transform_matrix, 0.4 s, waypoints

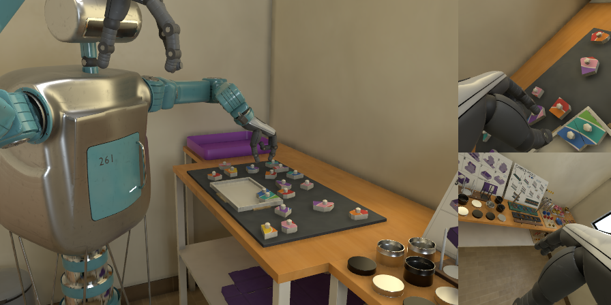R 467 -322 474, 0 0 -100, 100 0 0, 96, tips 15 -12 123, 21 106 124, 4 106 125. L 409 377 148, 2 1 -100, -66 -75 -2, 16, tips 15 -25 125, 15 -69 126, 6 -43 74. Base. Camera 810 -779 496, -40 88 -26, 91 41 0
right matrix: -0.001 1.000 0.000 0.467 1.000 0.001 0.001 -0.322 0.001 0.000 -1.000 0.474; gripper: 0.096; thumb: 0.015 -0.012 0.123; index: 0.021 0.106 0.124; middle: 0.004 0.106 0.125
left matrix: 0.748 -0.663 0.016 0.409 -0.664 -0.748 0.014 0.377 0.003 -0.022 -1.000 0.148; gripper: 0.016; thumb: 0.015 -0.025 0.125; index: 0.015 -0.069 0.126; middle: 0.006 -0.043 0.074
base: 0.000 0.000 0.000

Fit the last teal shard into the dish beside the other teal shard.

left matrix: 0.960 -0.280 -0.008 0.429 -0.280 -0.960 0.029 0.495 -0.015 -0.026 -1.000 0.149
